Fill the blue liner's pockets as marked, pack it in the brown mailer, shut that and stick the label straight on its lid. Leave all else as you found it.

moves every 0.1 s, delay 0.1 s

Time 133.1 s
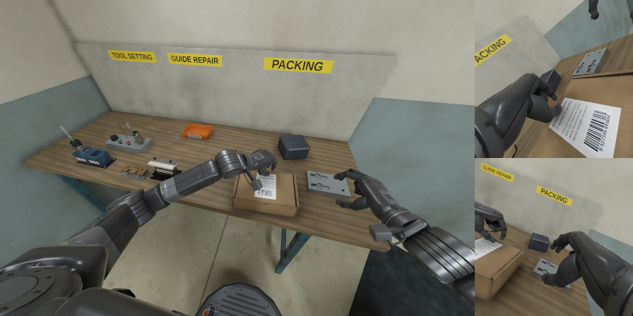C543 R575602315477577559517443581060t515510624i524584626m506584626r490541566l478539559e620591199 L528616349535591523424542450010t514471624i515435625m506456574r490460566l479461559e420604304 E514542

L487476501500498500500t497534498i500483500
L477471499500496500500t501518498i500485500
L464476497499494500500t503500500i500491500
L456483496499492501500t503491501
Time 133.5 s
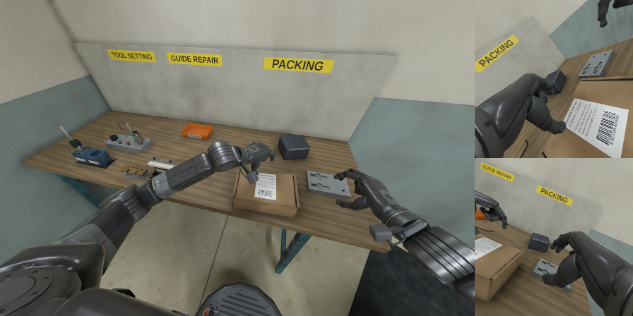C543 R575602315477577559517443581060t515510624i524584626m506584626r490541566l478539559e620591198 L520607349534591525427542446048t513499623i515417625m506456574r490460566l479461559e414600304 E514542

L451487495499491501500
L451487496499492501500
L451487496499492501500
L452488496499491501500e462480483
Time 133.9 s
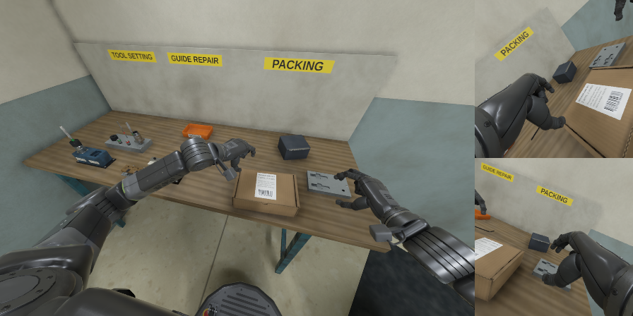C543 R575602315477577559517443581060t515510624i524584626m506584626r490541566l478539559e620591198 L497601348529592528435540436040t515491624i515416625m506456574r490460566l479461559e399595298 E514542

L452488496499491501500
L453488497499492501500
L455489497499492501500
L458489497499492501500
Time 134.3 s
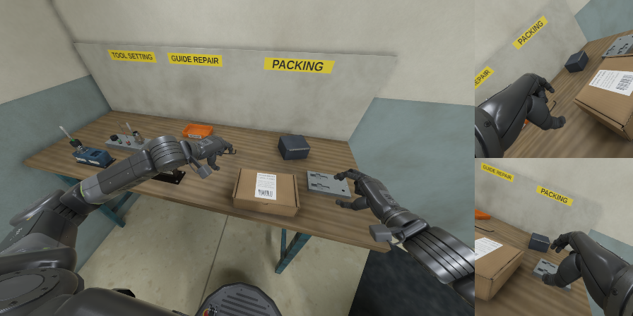C543 R575602315477577559517443581060t515510624i524584626m506584626r490541566l478539559e621591199 L480597347525592530442539429040t515491624i515416625m506456574r490460566l479461559e383586290 E514542

L467491497499494501500
L478494498499496501500
L489497500
hold
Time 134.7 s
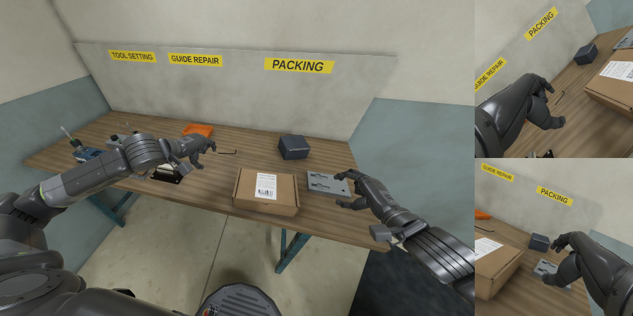C543 R575602315477577559517443581060t515510624i524584626m506584626r490541566l478539559e621591199 L470594347522593531446538425040t515491624i515416625m506456574r490460566l479461559e376578284 E514542

hold
hold
L500500500
hold
